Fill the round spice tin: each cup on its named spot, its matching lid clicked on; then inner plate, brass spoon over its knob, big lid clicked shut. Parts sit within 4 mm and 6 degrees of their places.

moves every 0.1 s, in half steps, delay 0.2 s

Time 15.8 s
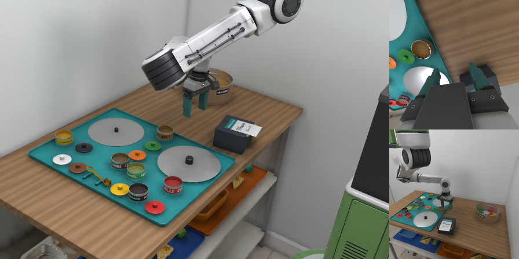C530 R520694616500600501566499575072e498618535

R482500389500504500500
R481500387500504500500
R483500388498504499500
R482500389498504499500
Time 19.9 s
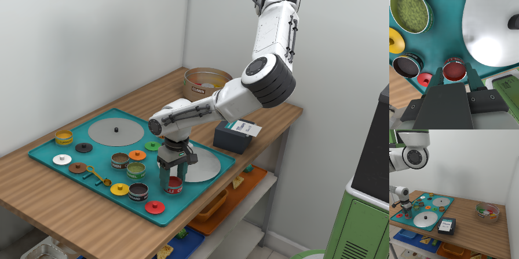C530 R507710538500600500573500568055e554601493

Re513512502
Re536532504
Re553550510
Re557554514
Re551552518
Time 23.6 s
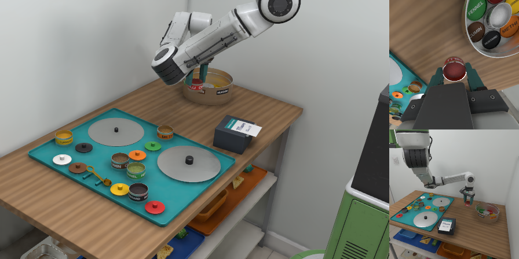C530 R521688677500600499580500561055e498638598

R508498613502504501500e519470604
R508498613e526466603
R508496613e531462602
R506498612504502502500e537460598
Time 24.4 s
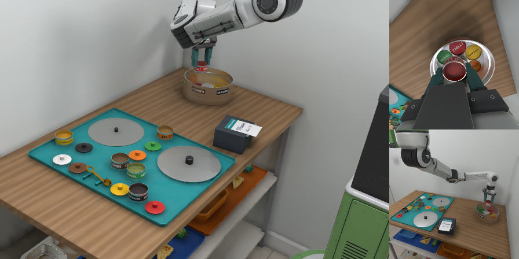C530 R526688722500600499582500557055e512624640

hold
R496498503
hold
R498498499
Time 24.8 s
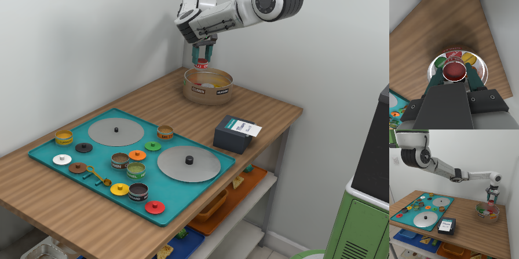C530 R526688725500600500582500557055e514623643

hold
hold
R501512498
R501528498498500499500
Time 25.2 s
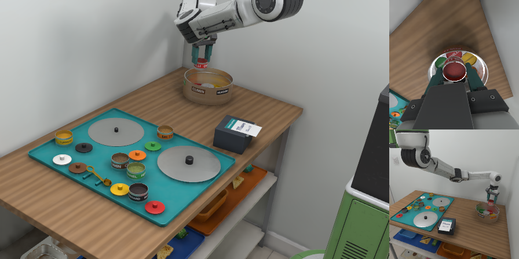C530 R526688725500600500582500557055e514623643

R501546498
R501556498
R501562498
R499560502
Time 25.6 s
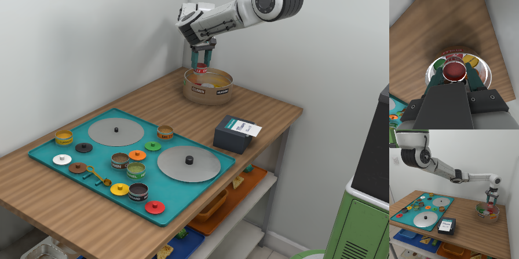C530 R526697725500600499582500557055e517626644

R499552502
R499544502
R499530502
R500518500502500501510
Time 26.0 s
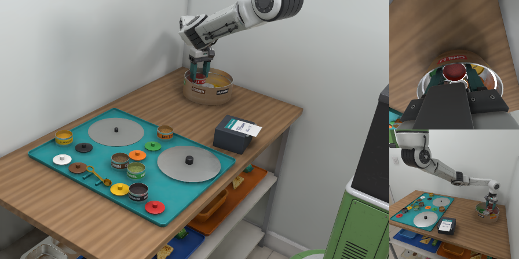C530 R526708725500600499582500557055e521628645

R500506500502500501505
R498500499500500500500
R500500500
hold
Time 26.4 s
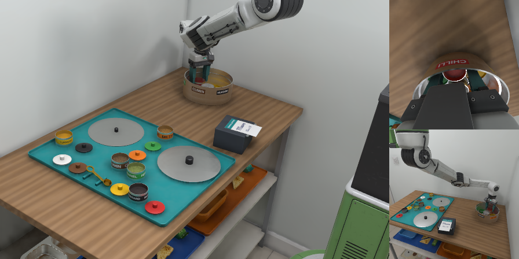C530 R526711725500600500582500557065e522629645

hold
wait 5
R501500498
hold
hold
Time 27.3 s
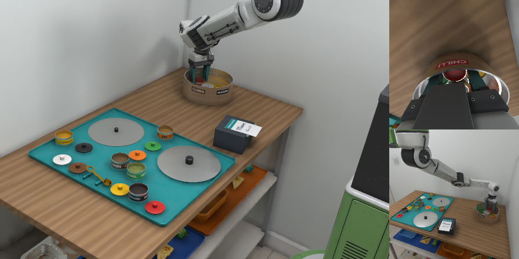C530 R526711725500600500582500557060e522629646

hold
R500480496
R498458490
R493438468e450498460
R488430443
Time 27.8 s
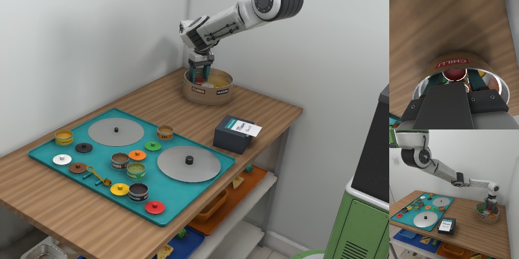C530 R526708725500600500582500557060e520629643

R481440415
R480462399498500499513
R478482389e454532393
R477494387e462532391
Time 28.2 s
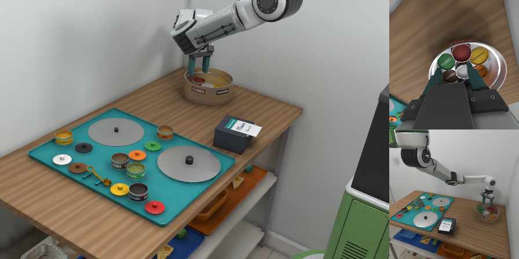C530 R523696711500600501582500557060e507633627

R476498384e471530389
R478500385e482528389
R477500387e488522387
R477502387e494518388
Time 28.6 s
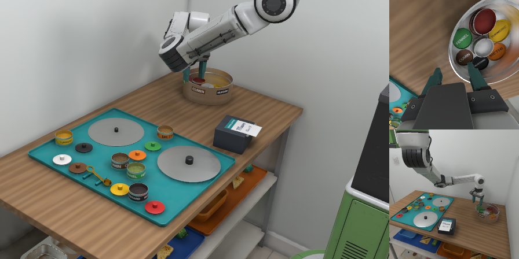C530 R518694688500600501582500557072e501639603

R475500386e497512386
R475500386e502506385
R475500386e506500385
R477500387e511492385
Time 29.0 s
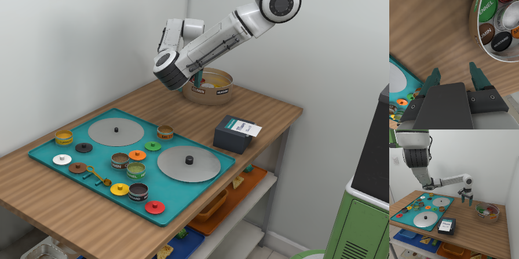C530 R513694664500600501582500557073e500642579

R477502387e515486385
R475502386e518480384
R475500386e524474385
R475500386e530466388
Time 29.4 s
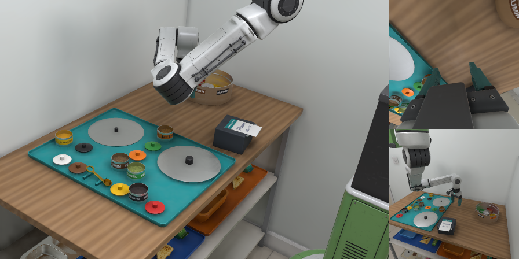C530 R508694641500600500582500557073e503640555

R475500386
R477500387
R476500389
R476500389
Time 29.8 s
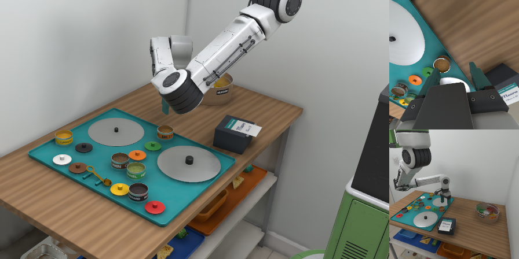C530 R503694617500600500582500557073e511632531

R477500387
R477498387
R476498389
R476500389
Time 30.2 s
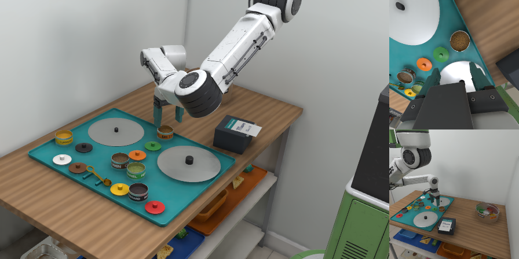C530 R498694593500600500582500557073e523621513

R477500387
R475500386
R476502389
R476504389
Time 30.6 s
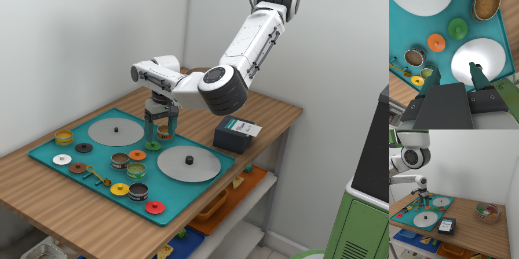C530 R493694569500600500582500557073e536611501

R476506389
R476508389
R478514389
R479520397
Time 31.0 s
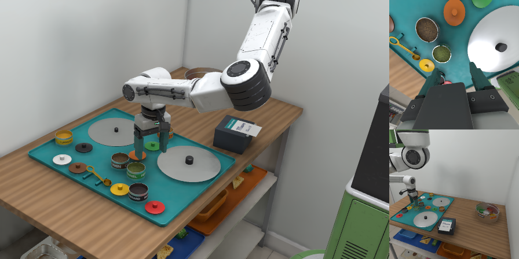C530 R488695546500600500582500557073e546605495

R484524423
R490524455
R496516480
hold
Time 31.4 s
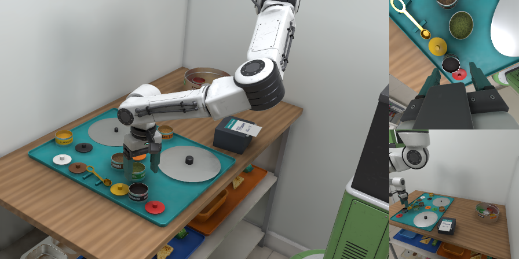C530 R484700527500600500582500557073e550605495

hold
hold
hold
R499510502e493500501
R499522502
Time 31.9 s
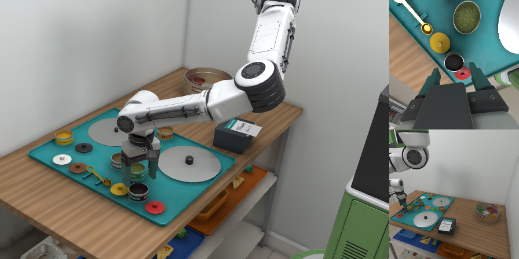C530 R484701526500600500582500557073e551605495

R499534502
R500540500
R500534500
R500522500
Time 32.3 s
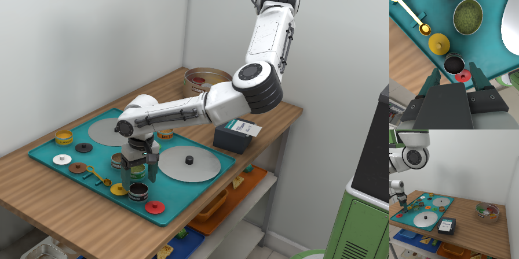C530 R483706526500600500582500557073e549609496

hold
hold
hold
R500500500500500500473
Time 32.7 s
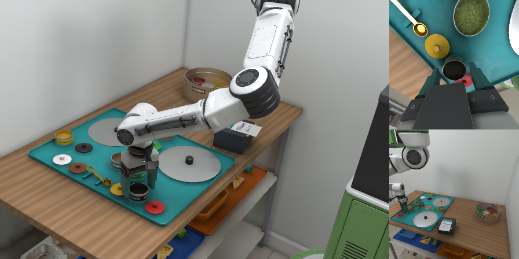C530 R483710526500600500582500557073e549610497

hold
hold
hold
hold
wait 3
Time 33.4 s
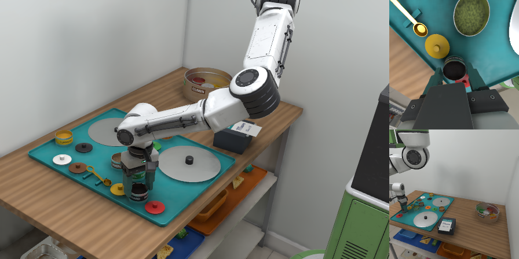C530 R483710526500600500582500557056e549611497

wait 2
R501480503
R505458509
R512436530
R520424556
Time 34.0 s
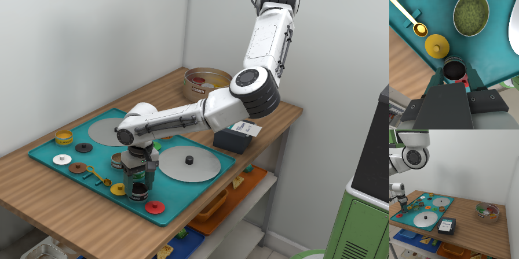C530 R483708526500600500582500557055e549608496

R526430579
R535446594e483480498
R537462602e473494505
R538474605e464506509
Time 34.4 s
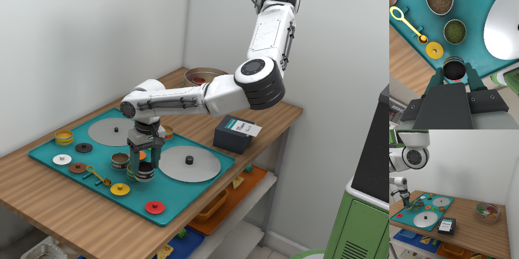C530 R488694539500600500582500557055e549602494

R539482608e458524518
R538486609
R538492609
R540496610
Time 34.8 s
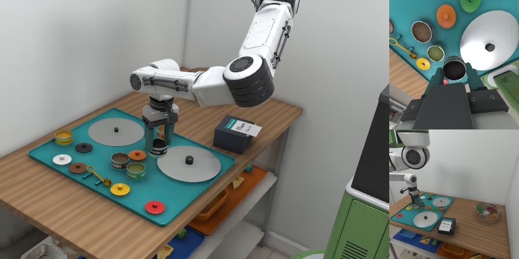C530 R496688561500600500582500557055e540606498

R540498610
R539498608
R539500608
R540500610
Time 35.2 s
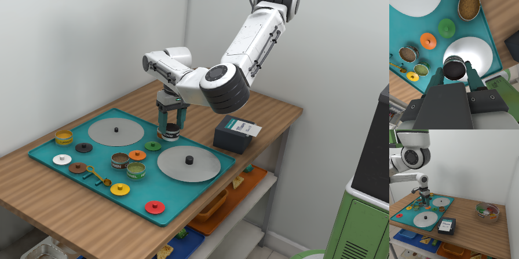C530 R504688584500600500582500557055e527617508

R540500610
R538498609
R539498608502500501500
R541500609
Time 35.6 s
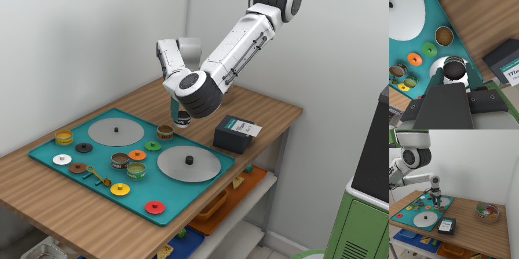C530 R513688607500600499582500557055e514631528

R541500609e446530621
R538500609e429500630
R538500609e441498631
R541498609e455496634
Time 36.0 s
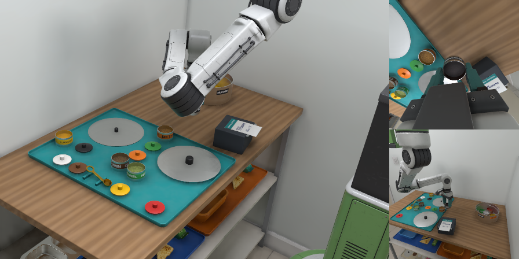C530 R521688630500600500582500557055e502638553

R541498609e475500630
R538498609e495508626
R538500609e511512621
R538500609e517508617
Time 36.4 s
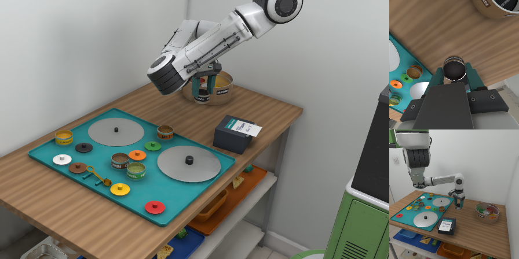C530 R529688653500600499582500557055e497638581

R538498609e521500614
R538498609e526492612
R537498609e528486607
R535500603e531482602
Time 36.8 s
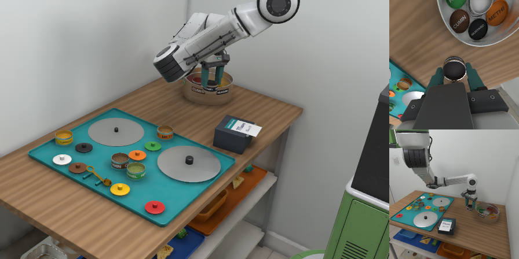C530 R538688676500600499582500557055e501639606

R527500582
R517498557
R506498529
hold
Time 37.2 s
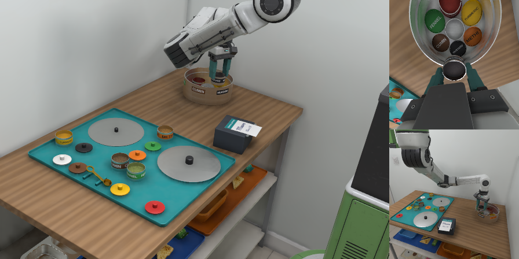C530 R545688695500600499582501557055e507636623

R497498501
hold
hold
hold
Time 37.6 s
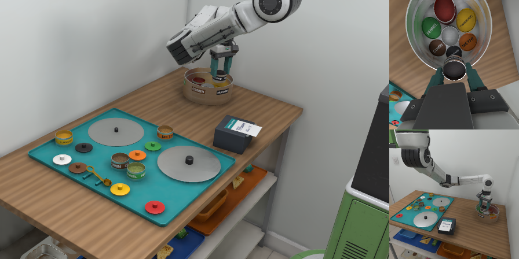C530 R545688697500600500582500557055e507635624

hold
hold
R498500499
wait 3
R501512503
R501526503
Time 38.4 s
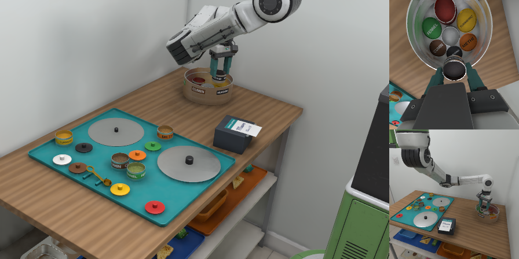C530 R545688697500600500582500557055e507635624

R501546503
R499558502
R500562500500500500500
R504560497e514516494
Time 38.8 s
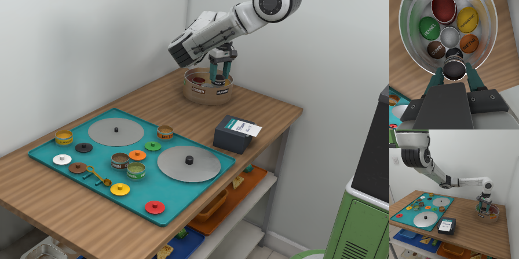C530 R545697698500600500582500557055e510638623

R504552497e511512496
R501542498
R500528500
R500518500500500500510
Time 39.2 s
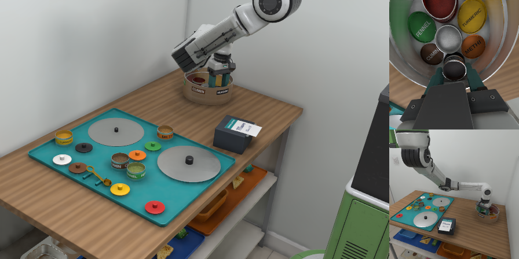C530 R545708698500600500582500557055e512642622

R500508500500500500505
hold
hold
hold
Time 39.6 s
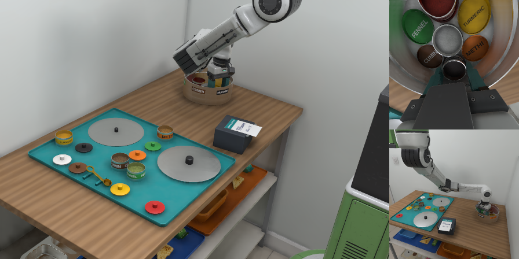C530 R545711698500600500582500557065e513642622

hold
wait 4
R502500501
hold
hold
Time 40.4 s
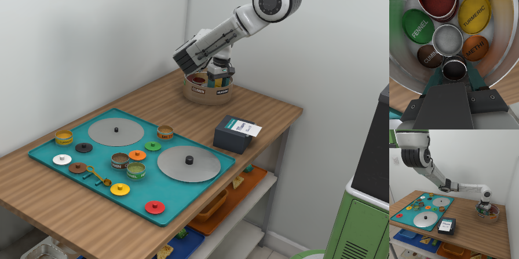C530 R545711698500600500582500557060e513642622

R501498498
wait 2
R500482500
R500460500
R498428499
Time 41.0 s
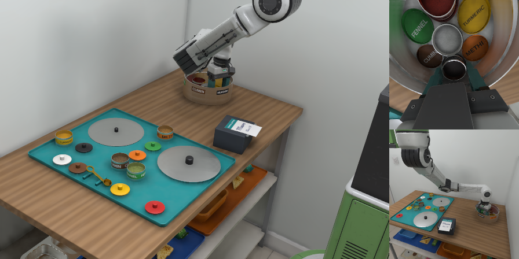C530 R546710697500600500582500557060e513642622

R494412490500500500512e471472500
R476434457500504500500e461482466
R455472423500508500500e457500424
R444496404498510499500e459510400
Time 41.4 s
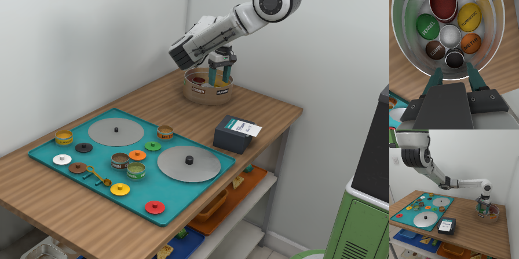C530 R543695694500600500583500556060e507638619

R443500402498510499500e464506396
R443500402498510499500e469500394
R441500401498510499500e472494391
R441502401498510499500e477488391
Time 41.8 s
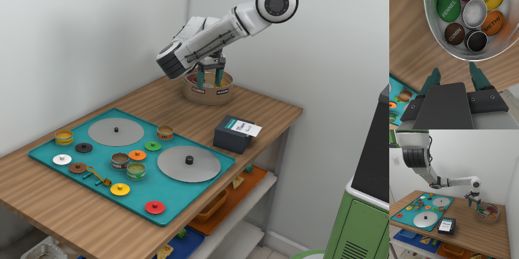C530 R532694674500600501586500551072e499639598

R443502402499510502500e480482390
R443500402499510502500e484476390
R443500402498510499500e490470391
R440500402498510499500
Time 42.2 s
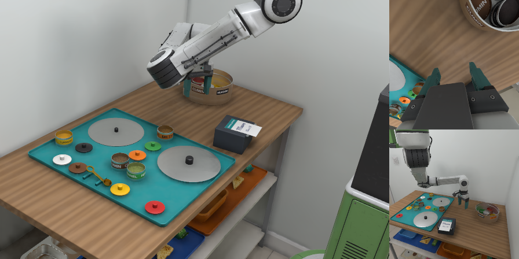C530 R519694654499600501590500544072e495636574

R442500403498510499500
R442500403498510499500
R443500402500510500500
R443500402500510500500
